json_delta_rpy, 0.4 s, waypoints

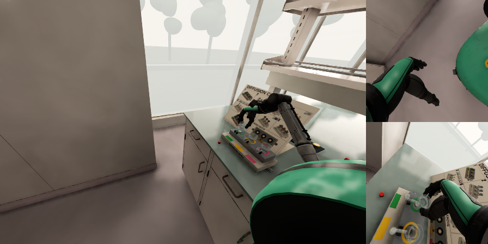R 420 -665 974, 4 2 -100, 94 -35 3, 34, tips 15 22 124, 24 72 126, 7 70 125, -10 43 56, -22 42 51. L 131 312 419, -13 16 -98, -99 7 14, 96, tips 15 12 123, 21 -106 124, 4 -106 125, -13 -107 122, -28 -104 102. Base. Head -32 28. Camera 122 -49 1342, 70 -47 -54, -53 -85 5

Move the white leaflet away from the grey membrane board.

{"right": {"position": {"x": 0.6, "y": 0.6, "z": -11.0}, "grip": 0.20, "thumb": {"thumb_x": 1.5, "thumb_y": 21.1, "thumb_z": -5.0}, "index": {"index_x": -1.6, "index_y": -10.9, "index_z": -2.3}, "middle": {"middle_x": -0.4, "middle_y": -9.3, "middle_z": -3.1}, "ring": {"ring_x": -0.1, "ring_y": 0.3, "ring_z": -0.2}, "little": {"little_x": 0.7, "little_y": -0.9, "little_z": 0.8}}, "left": {"position": {"x": 0.0, "y": 0.1, "z": 0.0}}, "base": {"forward": -0.1, "left": 0.0, "turn_left": 0.0}}
